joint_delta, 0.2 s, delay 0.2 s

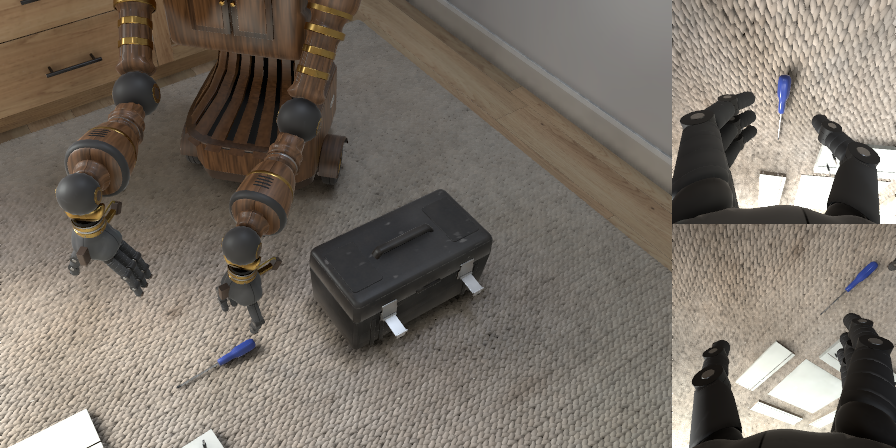R joints 42 -11 59 -9 -101 -84, 669 -125 297, 0 0 -100, 0 100 0, 126, tips 0 -75 145, 23 74 147, 0 74 147, -23 74 147. L joints 30 -9 57 -4 -87 -127, 612 131 159, 0 -7 -100, 67 74 -5, 66, tips 0 43 145, 23 -41 147, 0 -41 146, -23 -41 147. Torso joints 208. Camera 1433 488 1416, -66 -13 -74, -20 98 1

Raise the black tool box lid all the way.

R498501503500499500500 L378577758589397463499t500500500i500500500m500500501r500500500
